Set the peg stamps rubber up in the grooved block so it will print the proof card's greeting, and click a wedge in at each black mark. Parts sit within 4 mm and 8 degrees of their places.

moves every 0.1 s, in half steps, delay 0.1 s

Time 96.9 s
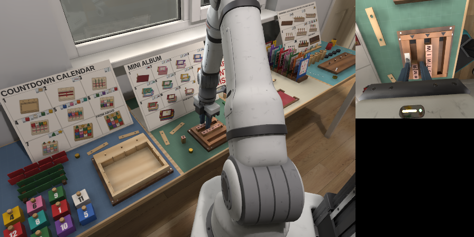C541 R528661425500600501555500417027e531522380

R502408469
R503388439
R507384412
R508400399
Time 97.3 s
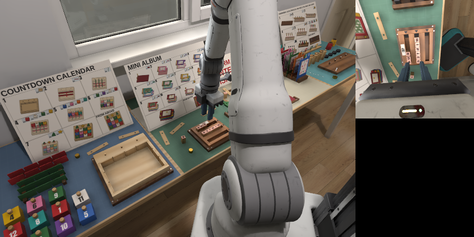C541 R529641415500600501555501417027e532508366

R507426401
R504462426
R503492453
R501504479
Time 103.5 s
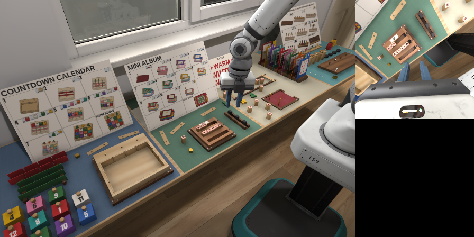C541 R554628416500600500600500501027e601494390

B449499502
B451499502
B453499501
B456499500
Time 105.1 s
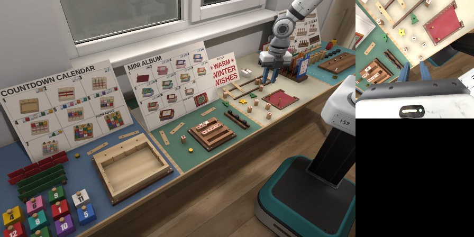C541 R597628455500600500600500504027e645494430

hold
hold
hold
R504500513500508500503 B500500500
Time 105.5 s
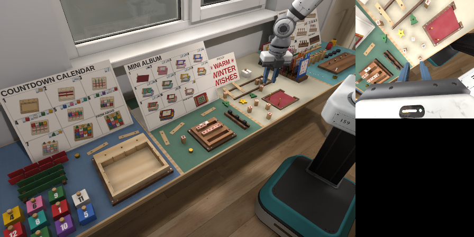C541 R598628456500600500600500504027e646494431

R509500528500520500500
R518500556500536500500
R526500580500552500500
R533504601500566500500
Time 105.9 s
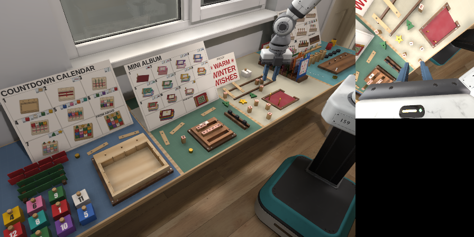C541 R600628462500600500599500489030e647494433

R539510615500576500500
R540528622500580500500
R541552625500582500500
R539576624501582499500
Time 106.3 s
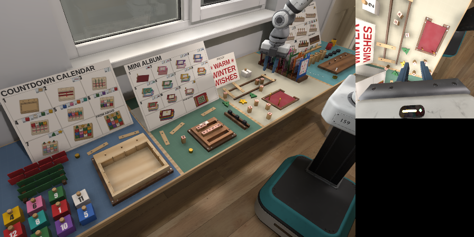C541 R608631486499600500579500439030e647498446

R539590621501580499500
R536590610501572499500
R530580593503560500500
R521558565503542500500
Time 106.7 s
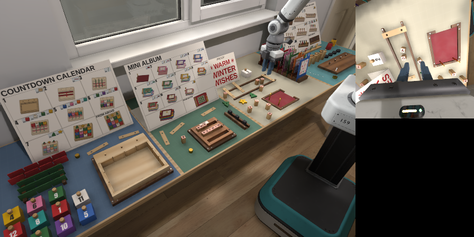C541 R616649511500600499532499405030e643512469

R512536539501526501500
R505516518501512501500
hold
R499500499501500499500
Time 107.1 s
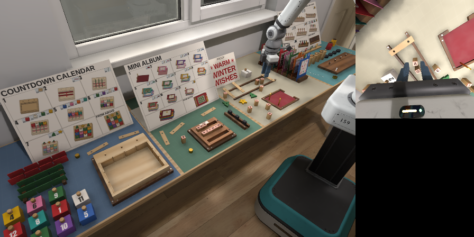C541 R619658521499600500510500400030e643520479

hold
R500500500
R500502500
R499510499
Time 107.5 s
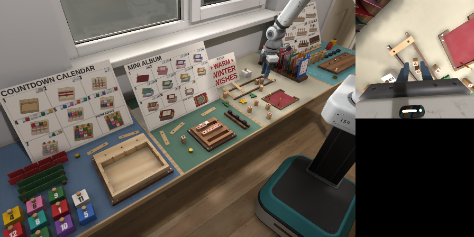C541 R619658521500600500510500400030e643520479

R494520497
R494526497500502500500
R496526499
R499524499
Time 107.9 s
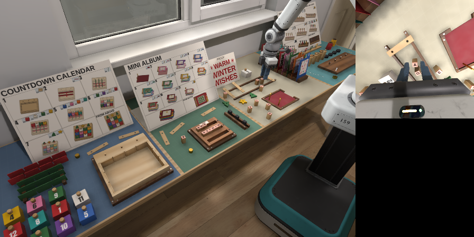C541 R619662521500600500509500400030e641523480

R500518500
R500512500
R500506500
hold
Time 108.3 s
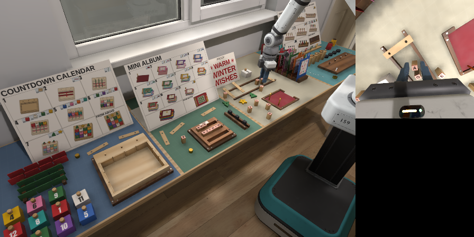C541 R618666521500600500509500400030e640525482

hold
R500500500500500500477
hold
hold
hold
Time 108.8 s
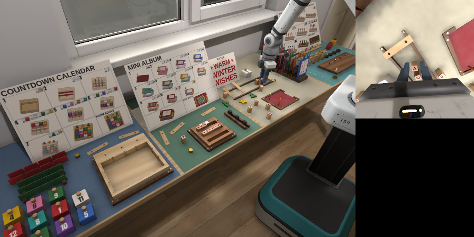C541 R618666521500600500509500400025e640526482

hold
hold
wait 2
R500482500
R499462499
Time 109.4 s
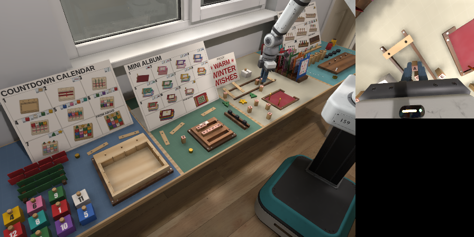C541 R618666521500600500509500400015e640526482

R496438496500498500500
R487424490499494499500
R466434475499486499500
R443458456500476500500
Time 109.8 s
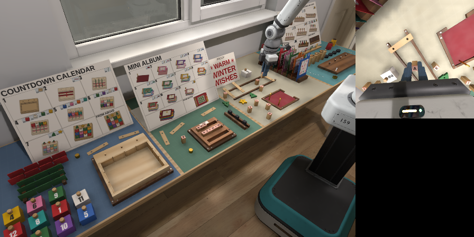C541 R617654520500600500511500401015e643518476

R417482439500464500500
R401494427499458501500
R392500421499454501500
R391500420500454500500
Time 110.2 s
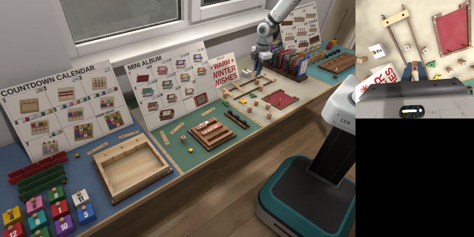C541 R600648508500600500535500406015e635514466

R390500419500454500500
R390500419499454501500
R391500420499452501500
R391502420499452501500
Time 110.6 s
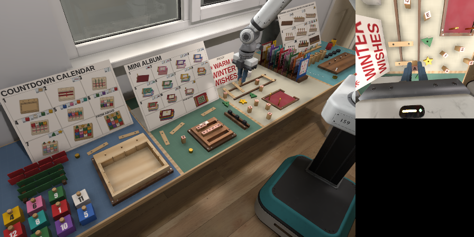C541 R577648490500600500565500424015e622517456

R390508419499454501500
R390512419499454501500
R391520420499454501500
R391528420499454501500
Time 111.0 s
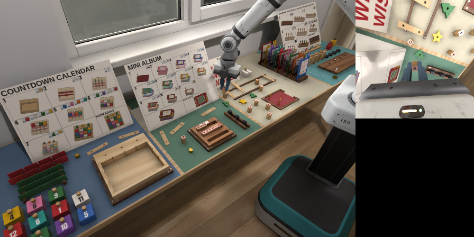C541 R553650473500600500588500452015e610523446

R391532420499454501500
R392530421501454501500
R402528428501458501500
R415526438499464501500
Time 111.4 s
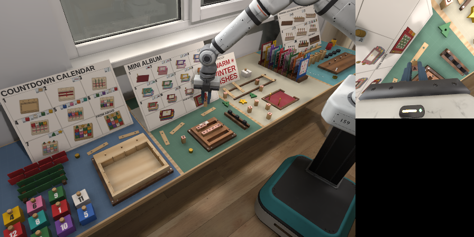C541 R529656456500600500599500485015e596536436

R438520457499474501500
R463512475499484501500
R484504490
R496500499
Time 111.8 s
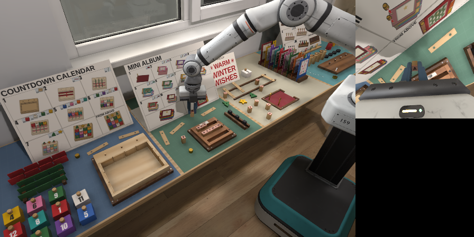C541 R515660445500600500600500506015e589548431

hold
hold
R501508501
R501518501
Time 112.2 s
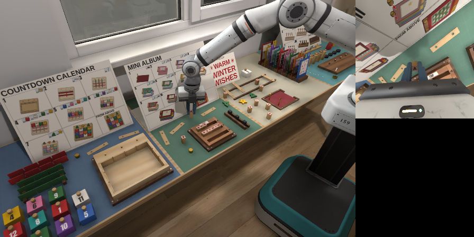C541 R514661445500600499600500506015e589548431

R500522500
R500520500
R500514500
R500510500
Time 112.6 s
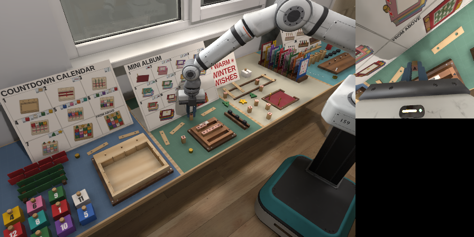C541 R514665445500600499600500506015e588551431

R500506500
R500504500
hold
hold
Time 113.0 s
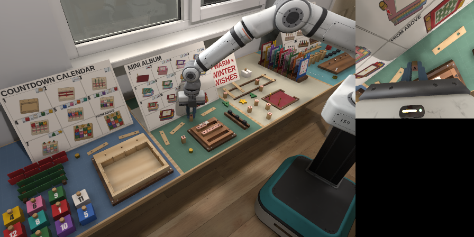C541 R514666445500600499600500506015e587552431

hold
R501500501500500500512
hold
hold
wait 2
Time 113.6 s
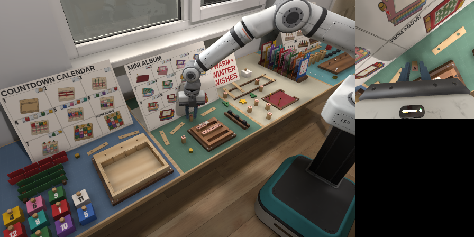C541 R514666445500600499600500506027e587552431

hold
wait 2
R500482500
R500466500
R500458500500510500500
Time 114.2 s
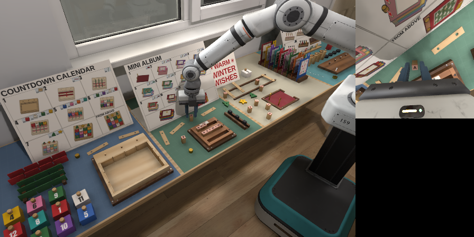C541 R514664445500600499600500506027e588551431

R501464499500524500503
R501478499500546500500
R501490499500568500500
R501498499500586500500
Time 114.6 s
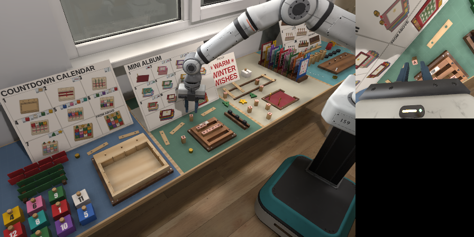C541 R515658445500600499598500480030e590546431

R501502499500598500500
R501502499500602500500
R501500499499600499500
R501500499499594499500
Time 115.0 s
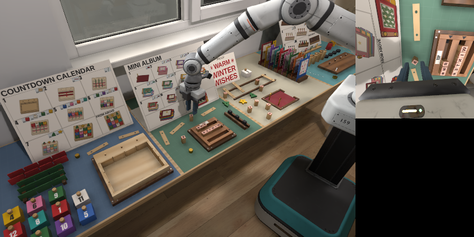C541 R515658445499600500560500420030e590546430

R501500499500582500500
R501500499500558500500
R501500499500536500500
R500500500500516500500
